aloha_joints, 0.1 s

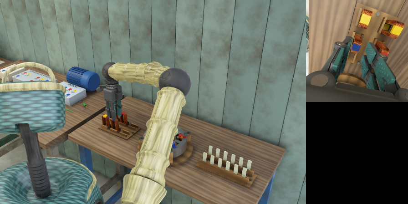R joints 120 9 56 76 -53 -73 -17, 838 74 113, -1 0 -100, 93 -36 -1, 31. Torso joints 499. Camera -533 -434 1007, 85 19 -50, 21 -98 -1
[2.088, 0.161, 0.973, 1.330, -0.921, -1.276, -0.291, 0.28, 0.499]

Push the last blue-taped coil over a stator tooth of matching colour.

[2.086, 0.162, 0.970, 1.337, -0.924, -1.269, -0.289, 0.27, 0.499]
